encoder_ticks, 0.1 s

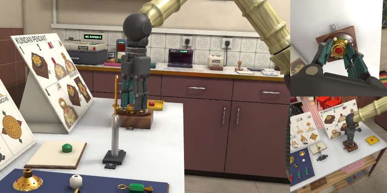R joints 144 11 37 102 -34 -57 -4, 700 0 919, 1 1 -100, -78 63 0, 44. Torso joints 436. Camera 642 962 1152, 2 -98 -21, -100 -3 4
3687,2170,2469,3210,1660,1402,2000,44,436

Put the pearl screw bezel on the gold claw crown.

3722,2118,2412,3208,1740,1428,2239,36,435
